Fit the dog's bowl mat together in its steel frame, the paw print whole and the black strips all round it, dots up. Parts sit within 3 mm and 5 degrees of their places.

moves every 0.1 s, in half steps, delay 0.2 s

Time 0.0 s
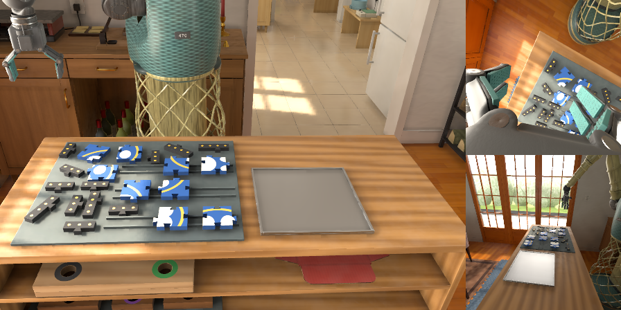C532 R363614531500600499597500524112e417475601

hold
B500500502
B501500509
B501500518
B502500527
R504500498 B502500535
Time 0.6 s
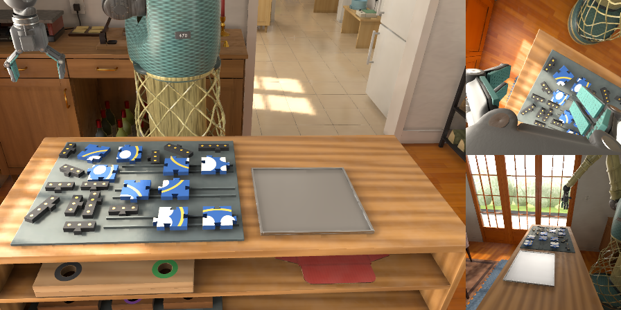C532 R367614529500600499596500526112e420475601

B503500543
B503500550
R503498500 B504500557
B504500563
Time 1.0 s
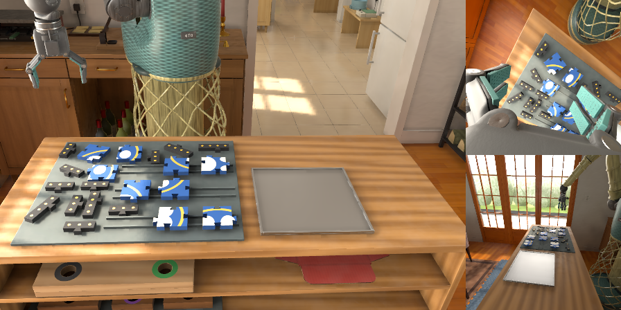C532 R390614519500600499592500538112e432475597

B505500569
R503500503 B505500573
B505500576
B505500580
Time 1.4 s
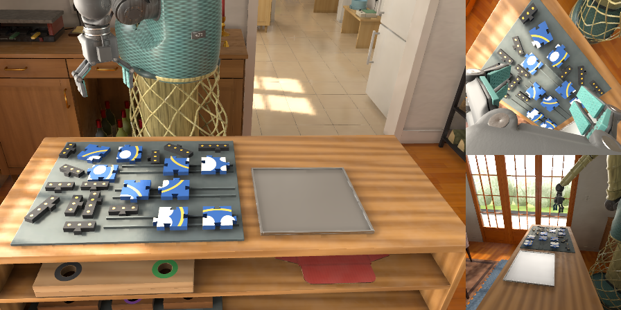C532 R428614510500600499583500556112e454475595

R502498501 B505500581
B506500581
B506500581
B505500580
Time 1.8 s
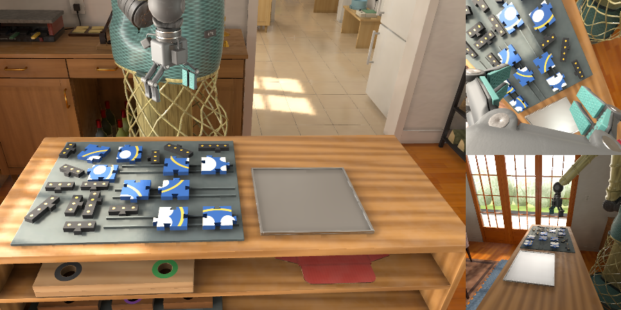C532 R474614509500600499566500575112e478475598

B505500578
B505500573
B505500569
B505500564
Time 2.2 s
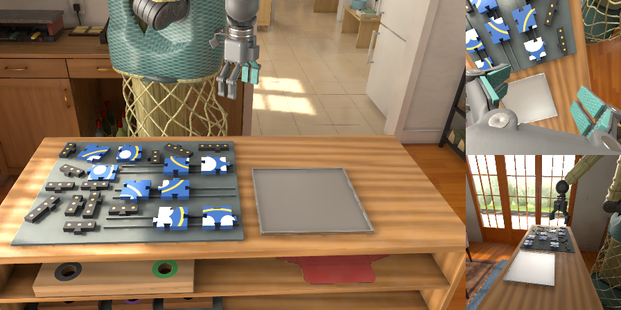C532 R518614520500600500547500588112e501475607

B504500558
B504500552
R497498500 B503500545
R498500499 B503500536
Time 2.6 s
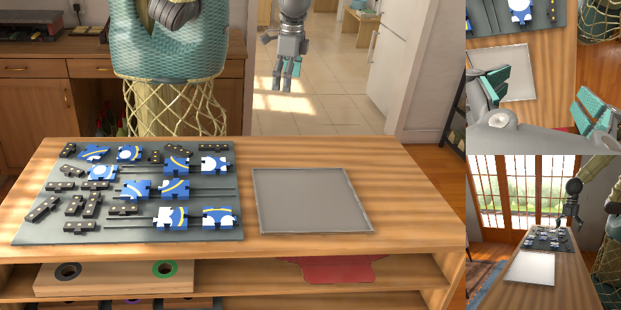C532 R549614535500600500530500595112e516475618

B502500528
R497500497 B501500520
B501500511
R496498499 B503500503
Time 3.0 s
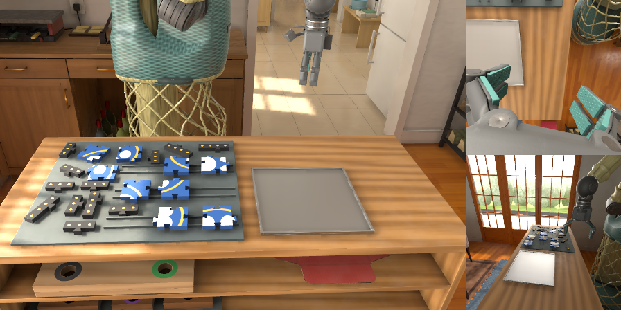C532 R563614544500600500521500598112e523475623

B510500500
B520500499
B531500500
B542500501
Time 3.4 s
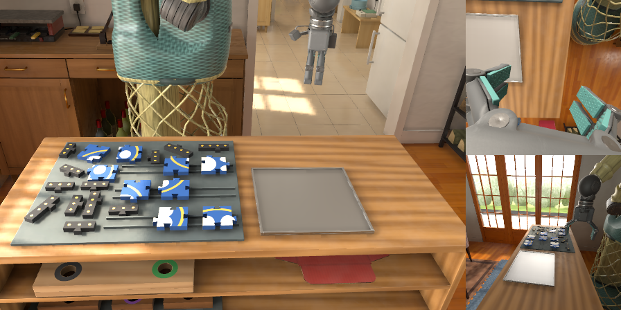C532 R567614543501600500521500598112e528475622

B550500502
B557500501
B561500501
B564500501
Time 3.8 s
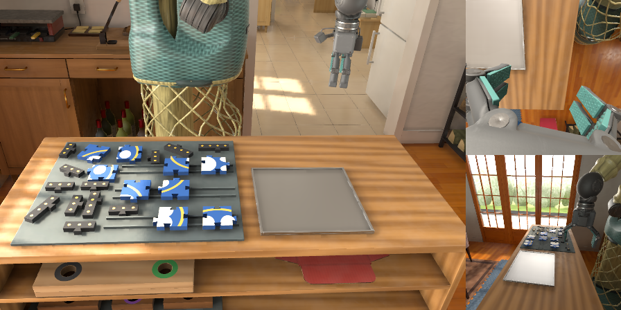C532 R588614538501600500521500598112e548475618

B563500501
B561500500
B557500500
B551500500
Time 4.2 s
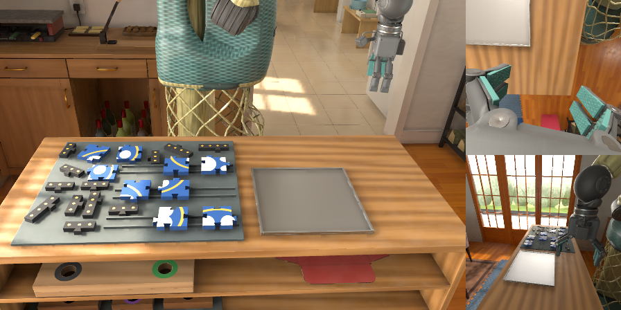C532 R616615533500600500520500598112e575475612

B542500500
B533500500
B521500500
B510500500
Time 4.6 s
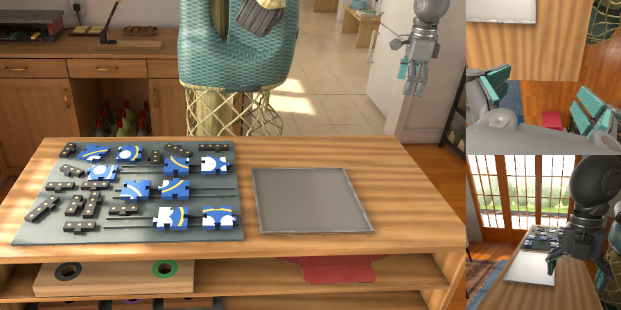C532 R635615529500600500521500598112e594475608

B502500497
B499500490
B500500482
B500500475
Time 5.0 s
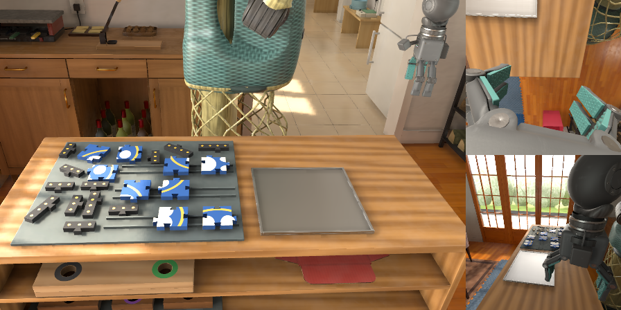C532 R635614527500600499521500598112e596475607

B500500468
R497498500 B500500461
B500500455
R497500500 B500500449
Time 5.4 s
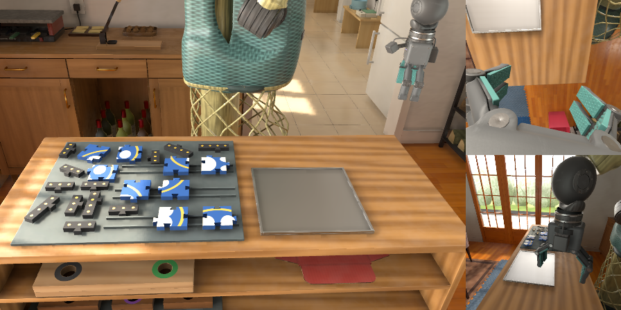C532 R622614517500600500530500595112e590475600

B500500443
B501500438
R497498500 B501500433
B500500430
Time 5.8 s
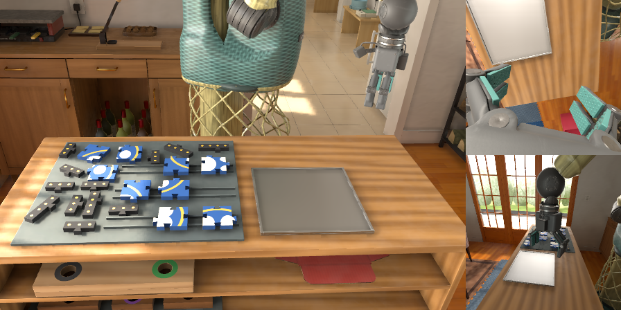C532 R593614503500600500546500589112e576475590

B500500425
B501500422
B501500421
B501500418
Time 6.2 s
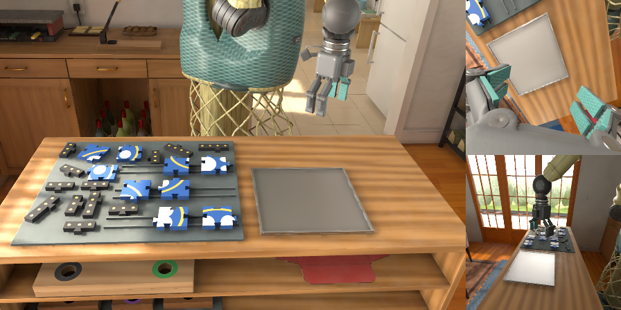C532 R554614491500600500565500576112e557475580

B501500418
B501500417
B500500417
B500500418
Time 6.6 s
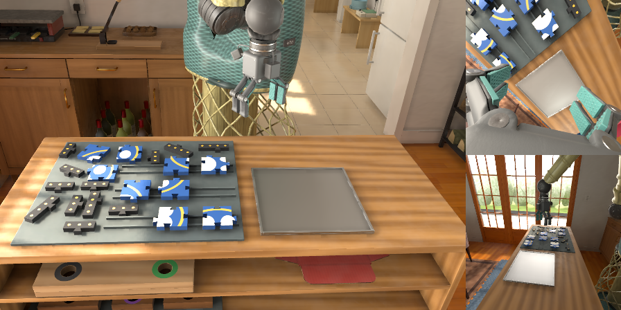C532 R509614489500600500582500557112e534475575

B501500421
B501500423
B501500426
B501500429
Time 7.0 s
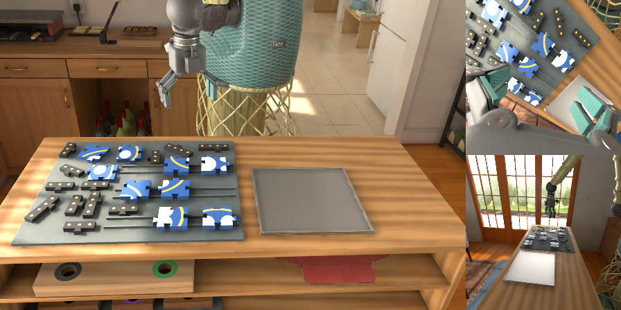C532 R465614498500600499593500536112e510475575

B500500434
B500500440
B501500445
B501500450
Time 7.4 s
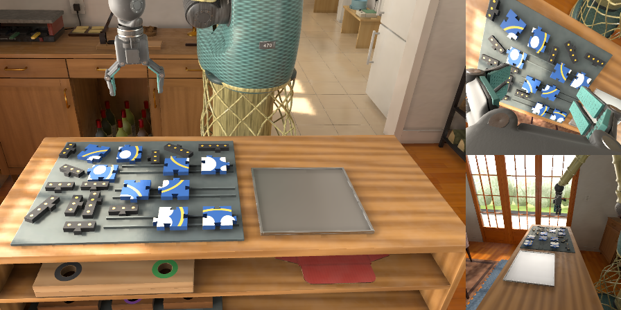C532 R431614514500600499599500516112e491475580

B500500456
R503500500 B500500462
B500500469
B500500477
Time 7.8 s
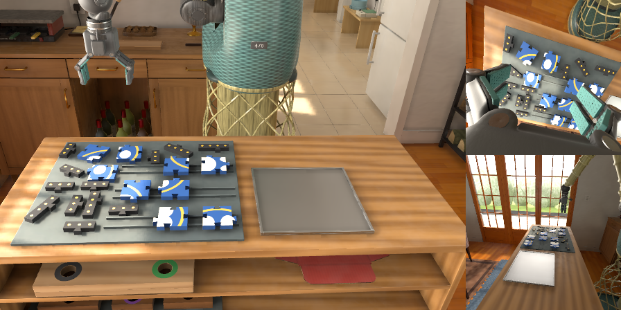C532 R411614528500600499600500502112e479475585

R503500497 B500500485
R503498497 B500500492
hold
hold
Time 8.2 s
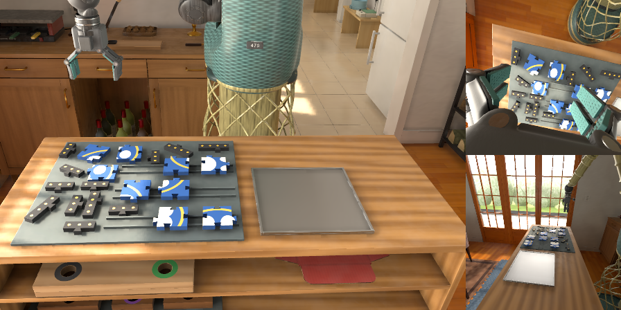C532 R404614534500600499600500497112e475475588

hold
hold
hold
R503502500
R508508499503500500500e497502497
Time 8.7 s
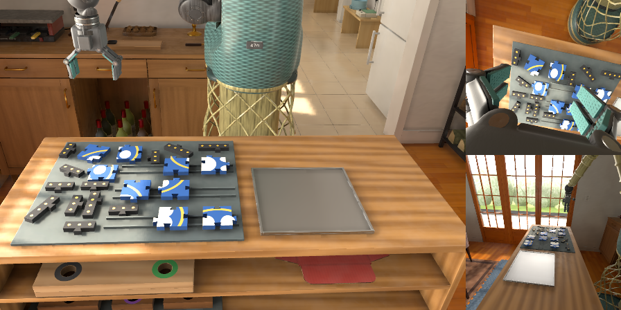C532 R404614534500600499600500497112e475475588

R515518497506500500500e494504492
R522526495510500501500e489506488
R531536495512500502500e487508484
R538542495512498502500e484512481
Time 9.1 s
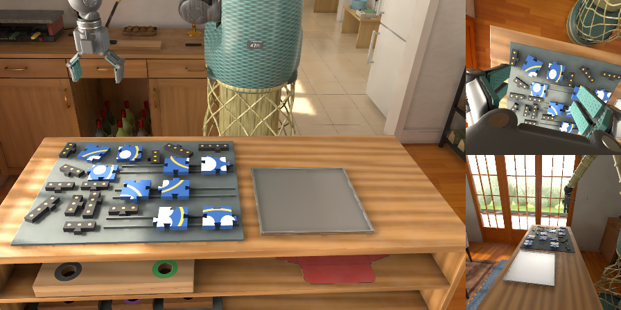C532 R407618533500600504600501497112e473476586

R545548494513498503500e481514479
R550552490513498503500e478516476
R557556488513498503500e475518474
R564558486512496505500e471520473
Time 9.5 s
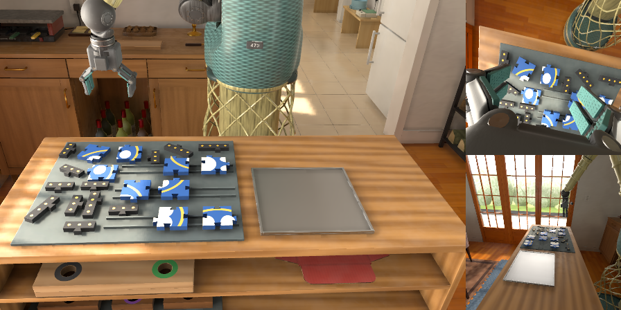C532 R416628532497599513600503498112e470479581

R570558483509496505500e471520473
R575556480506496505500e469522471
R579554478503494505500e466524472
R584552475499494504500e465524473
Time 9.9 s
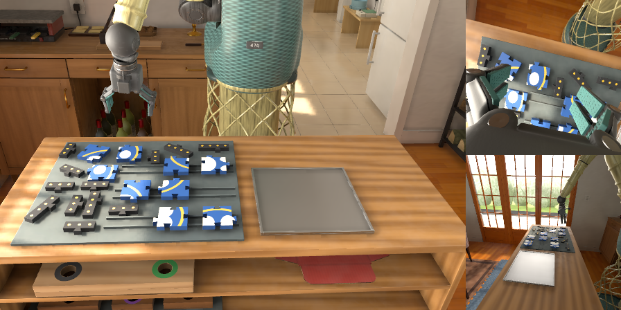C532 R432641528492598521600507501112e465484575

R589546473496496502500e465524476
R593540474494496500500e465526476
R594534472491496498500e467524477
R594530472490496497500e466524479
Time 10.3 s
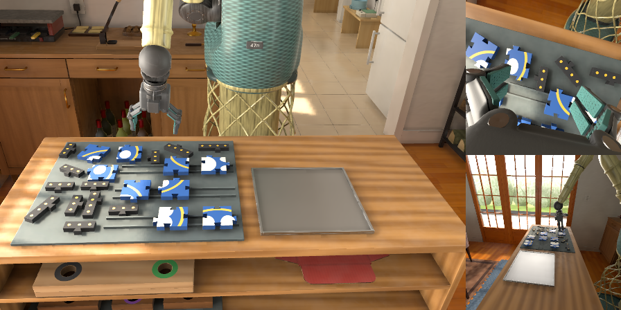C532 R451652522489598519599510505112e459490568

R594524472487498494500e467524480
R590516474487500491500e470522483
R582508478488500492500e473518485
R578506479488500492500e473518488
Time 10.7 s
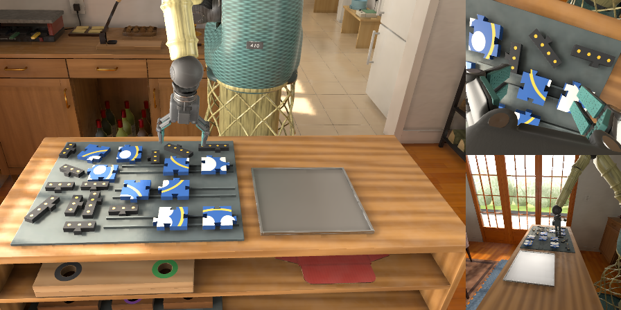C532 R472657516492599510600508506112e453495564

R570504483489500491500e476516488
R556500487492500491500e481512492
R543498489494500492500e484510494
R531498495494500495500e487508497
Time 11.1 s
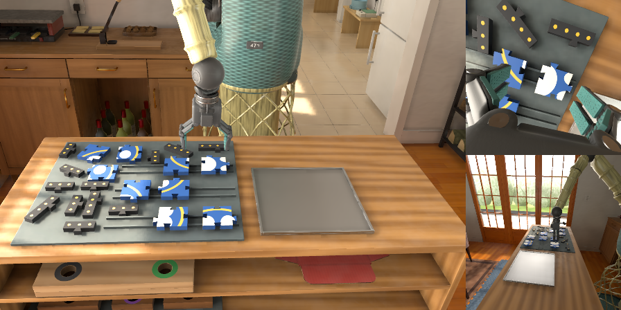C532 R487658512497600503600503506112e450498561

R518498497e491504498
Re496502499
hold
R500500500
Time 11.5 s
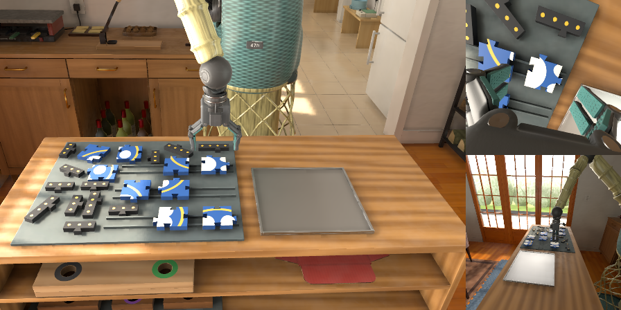C532 R492657511500600500600500506112e448499560

hold
R500500500500500500481
R502506501498500499500
R502514501
R502526501498502499500
R504536501
